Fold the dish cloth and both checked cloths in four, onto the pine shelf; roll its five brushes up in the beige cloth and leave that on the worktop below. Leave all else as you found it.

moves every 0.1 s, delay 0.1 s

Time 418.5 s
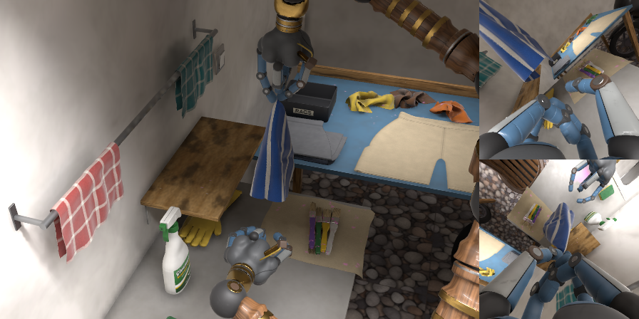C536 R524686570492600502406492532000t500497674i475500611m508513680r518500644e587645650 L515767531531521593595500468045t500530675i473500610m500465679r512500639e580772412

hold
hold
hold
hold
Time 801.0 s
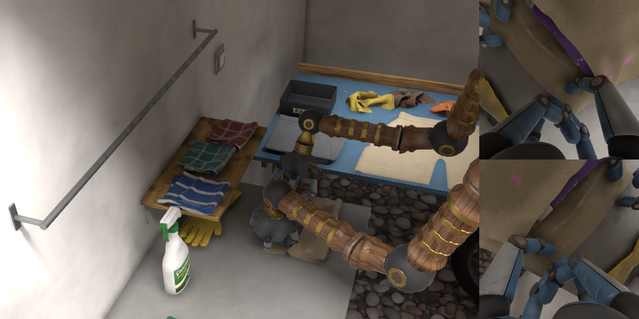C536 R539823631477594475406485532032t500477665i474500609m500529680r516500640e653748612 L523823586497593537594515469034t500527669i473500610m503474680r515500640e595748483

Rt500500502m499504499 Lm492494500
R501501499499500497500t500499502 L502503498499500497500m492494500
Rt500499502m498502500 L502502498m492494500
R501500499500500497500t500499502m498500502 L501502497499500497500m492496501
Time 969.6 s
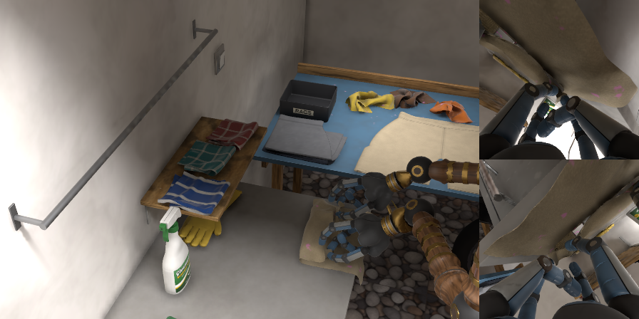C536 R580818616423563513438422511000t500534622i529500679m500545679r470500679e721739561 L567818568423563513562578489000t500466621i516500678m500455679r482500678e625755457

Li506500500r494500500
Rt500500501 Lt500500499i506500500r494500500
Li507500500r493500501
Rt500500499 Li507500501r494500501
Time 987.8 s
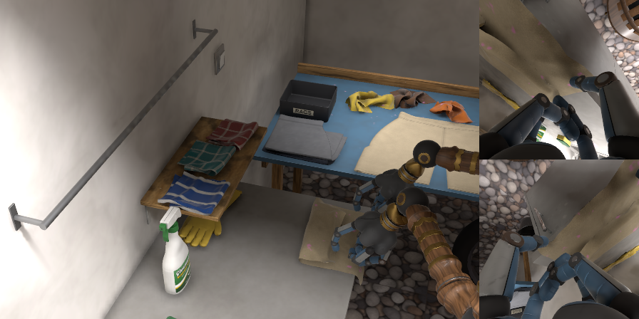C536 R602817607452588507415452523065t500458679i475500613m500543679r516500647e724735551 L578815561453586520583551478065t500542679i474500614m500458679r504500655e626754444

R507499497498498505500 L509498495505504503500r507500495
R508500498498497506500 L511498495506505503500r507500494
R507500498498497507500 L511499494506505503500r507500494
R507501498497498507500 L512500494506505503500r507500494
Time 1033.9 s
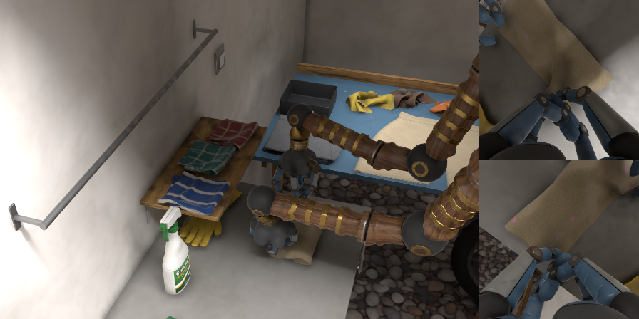C536 R545818629499597474406508533030t500495675i475500613m500545679r516500647e630750584 L528819576520591536594492468023t500503674i475500613m500460679r516500647e609745508

Lt500501500
Lt500501500
hold
hold
hold
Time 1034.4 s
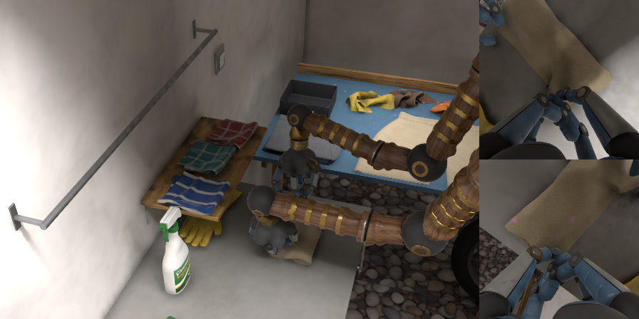C536 R545818629499597474406508533030t500495675i475500613m500545679r516500647e630750584 L528819576520591536594492468029t500504674i475500613m500455679r516500647e609745508

hold
hold
R501496499 L500497499
R501493498 L500493499
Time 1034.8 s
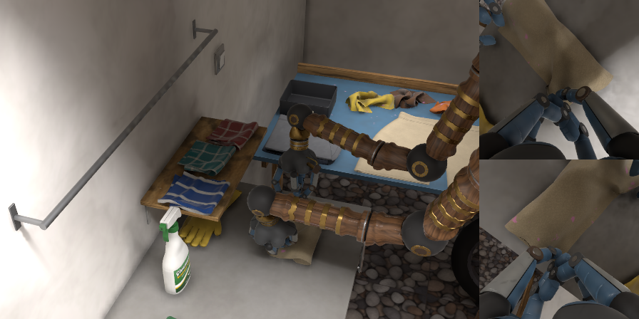C536 R545818629499597474406508533030t500495675i475500613m500545679r516500647e630750584 L528819576520591536594492468029t500504674i475500613m500455679r516500647e609745508

R501491497 L500491499
R501491497 L500491500
R501490497 L500490500
R502490497 L501491500
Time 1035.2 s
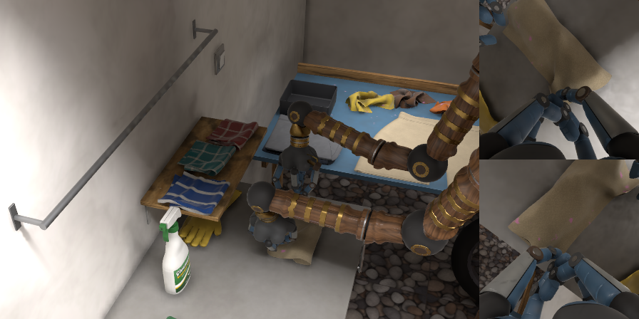C536 R545815628499597474406508533030t500495675i475500613m500545679r516500647e630750584 L528815577520591536594492468029t500504674i475500613m500455679r516500647e609745509

R503492496 L502492500
R504493495 L503493500
R505494494 L506494499
R507494492499499501500 L509494499
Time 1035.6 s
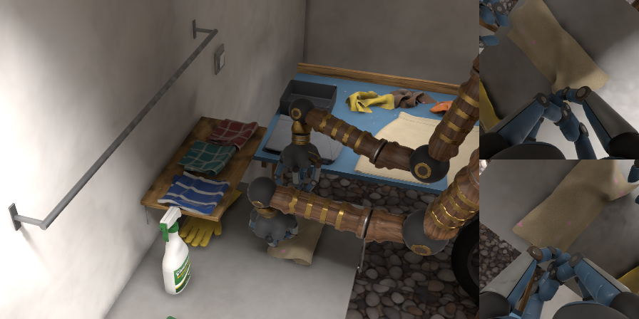C536 R547811627499597474406508533030t500495675i475500613m500545679r516500647e632751584 L528812577520591536594492468029t500504674i475500613m500455679r516500647e610745509

R509494490 L512494499501500501500
R510494489499500501500 L515495499
R512495489 L517496499500500501500
R512496489499500501500 L517496499500501501500
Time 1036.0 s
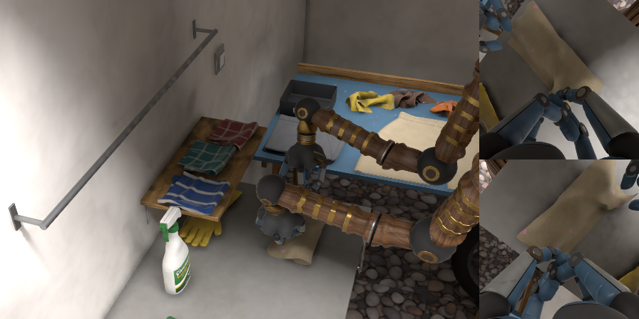C536 R550809623498596474406507532030t500495675i475500613m500545679r516500647e637752583 L534810577519591537595493468029t500504674i475500613m500455679r516500647e613747505

R512497489499500501500 L517497499
R511498490499500501500 L516498499501500500500
R511499491 L515500498
R510500491 L513500498
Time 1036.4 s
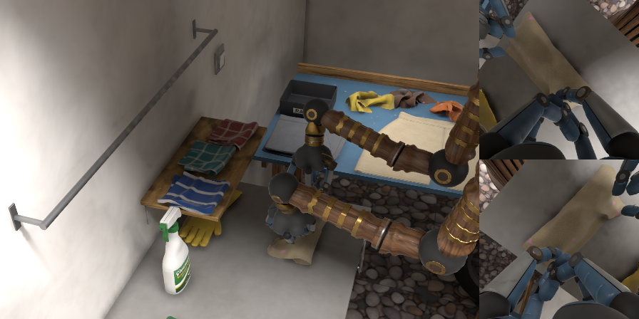C536 R555808619497596473406506532030t500495675i475500613m500545679r516500647e645754583 L541809577518591537595495468029t500504674i475500613m500455679r516500647e617750498

R509501491 L512501498
R509502492 L512502499e505502495
R509502493 L510503499500500500500
R508502494 L510502499
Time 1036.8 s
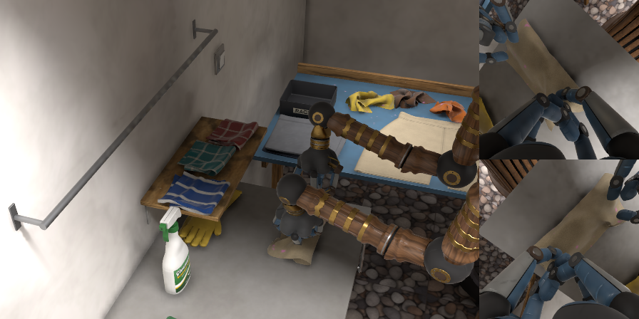C536 R559809615497596473405506532030t500495675i475500613m500545679r516500647e651755583 L546810577518591537594494468029t500504674i475500613m500455679r516500647e619752493

R508503494 L509503498
R507503495 L508503498
R506502495 L508502499
R506502496 L506502499
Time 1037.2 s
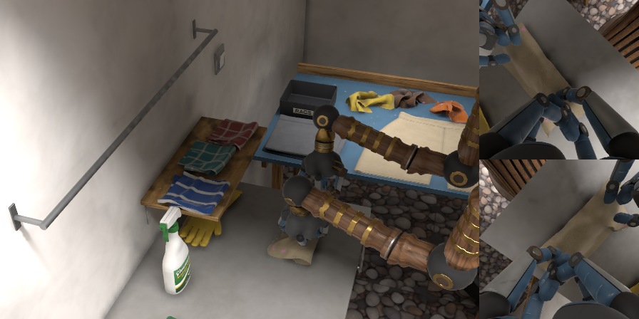C536 R562811613497596473406506532030t500495675i475500613m500545679r516500647e655755583 L550812577518591537594494468029t500504674i475500613m500455679r516500647e620753489

L504502499
L502500499
R500499498 L501499499
hold
hold
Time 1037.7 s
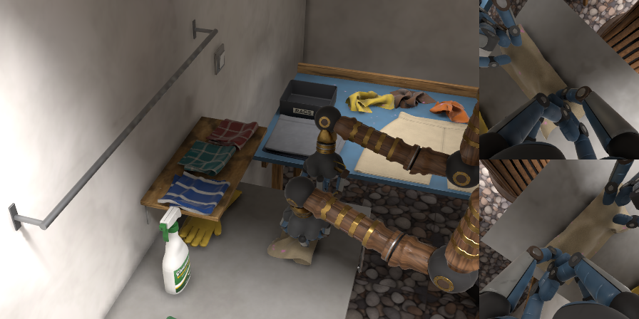C536 R563811613497596472405506532030t500495675i475500613m500545679r516500647e657755584 L551812577518591537594494468029t500504674i475500613m500455679r516500647e621753487

R502501498500500501500 L503501499
R504502497 L504503499
R505503497 L504503498
R504503497 L504503498
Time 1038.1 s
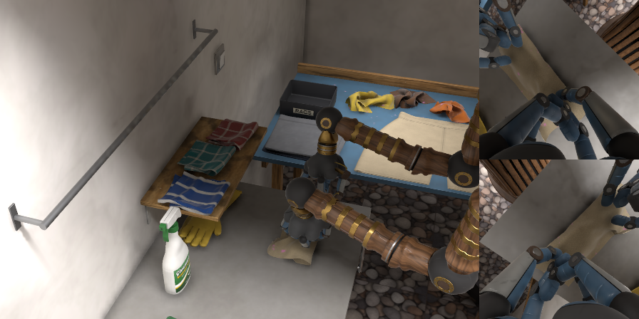C536 R563812612496596472405505532030t500495675i475500613m500545679r516500647e659755584 L551813577518591537594494468029t500504674i475500613m500455679r516500647e621753486

R504503497 L504503498
R503503498 L504503498
R502502498500500501500 L502502499
L501501499
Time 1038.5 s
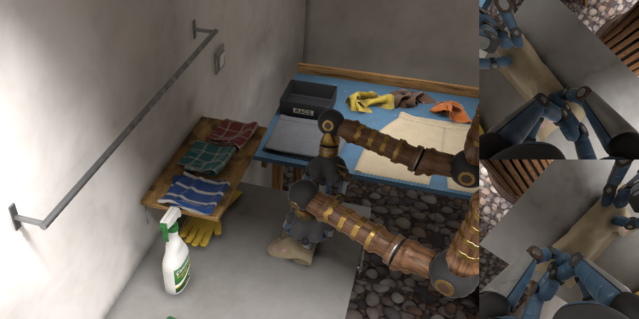C536 R565814611496596472405505532030t500495675i475500613m500545679r516500647e661755584 L553815577518591537594494468029t500504674i475500613m500456679r516500647e621754484

R501500499 Lm500499500
Lm500498500
hold
Lm499497501
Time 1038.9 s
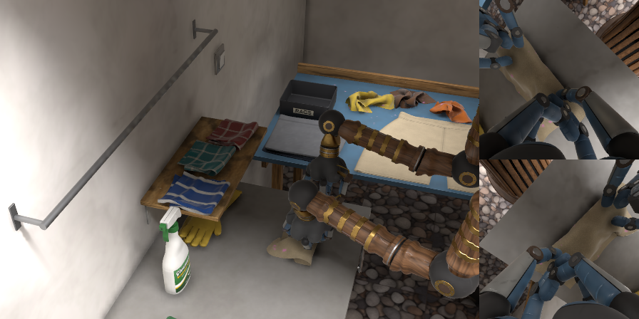C536 R565814611495596472405504532030t500495675i475500613m500545679r516500647e661755584 L553815577518591537594495468029t500504674i475500613m500456678r516500647e621754484

R501500498
Lm499497502
Lm498497502
Lm498498502
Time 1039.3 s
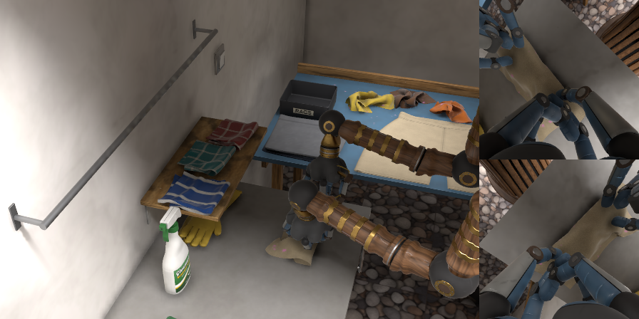C536 R565814611495596472405504532030t500495675i475500613m500544678r516500647e662755584 L553815577518591537595495468030t500504674i475500613m500455679r516500647e621754484

Lm498499502
hold
Lm498499501
R501500499 L503501499m498499500
R502500499 Lm498498499
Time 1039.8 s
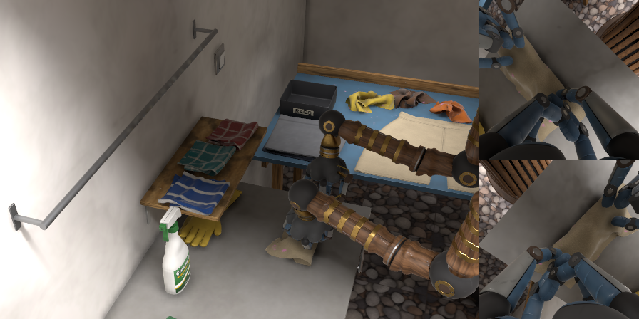C536 R565814611495596472405504532030t500495675i475500613m500544678r516500647e662755584 L553815577517591537595495468028t500504674i475500613m500456680r516500647e621754484

R503500498 L504501498m499498498
R503500498 L505501498m499497498
R503500498 L505500497m500498499
R504500497 L505500497m500499500
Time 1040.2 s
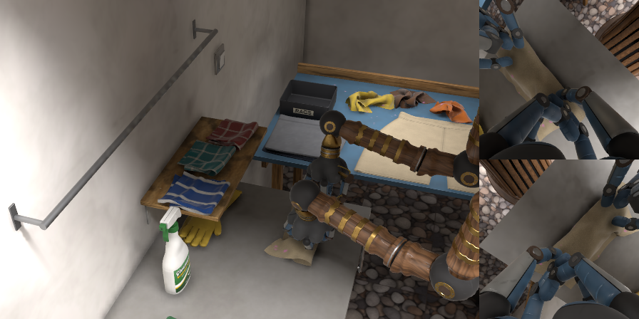C536 R566814611495596472405504532030t500495675i475500613m500545678r516500647e663756584 L554815577518591537595495468030t500504674i475500613m499454678r516500647e620754482

R504500497500500499500 L505500497m501502502
R504500498 L505500498m501506501
R504499498 L505500498m501506501
R504499498 L506500498m500506501
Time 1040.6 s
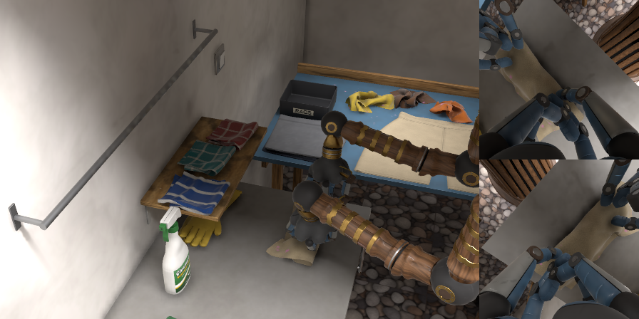C536 R567814610496596472405505532030t500495675i475500613m500545678r516500647e664756584 L556815576518591537595495468030t500504674i475500613m500455679r516500647e620755479

R504500498 L506500497m499503501
R504501497 L506500497m499499500
R504500497 L505500498m499496500
R505500498 L505500498
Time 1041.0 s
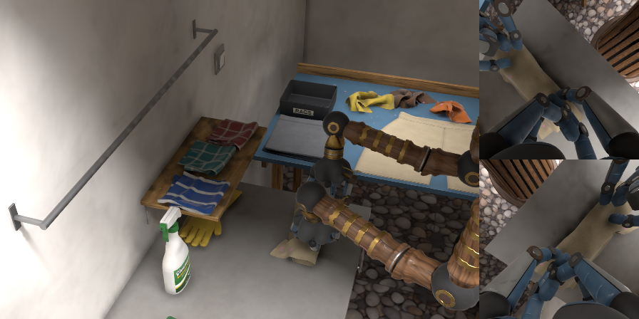C536 R569814610496596472405505532030t500495675i475500613m500544678r516500647e666755584 L558815575518591537594495468025t500504674i475500613m501459679r516500647e620755476

R504500498 L505500497
R503500498 L505501498
R503500498 L505500498
R503500498 L504500498m499499500
